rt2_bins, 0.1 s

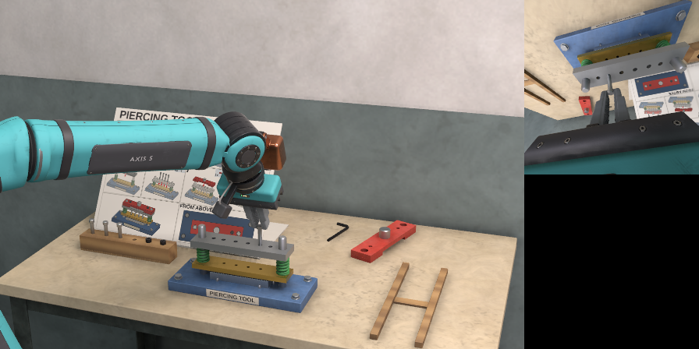R 481 -185 154, 49 3 -87, -6 100 0, 10. Camera -814 -769 776, 86 38 -35, 40 -92 -1

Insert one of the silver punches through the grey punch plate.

0 128 128 123 128 128 128 255
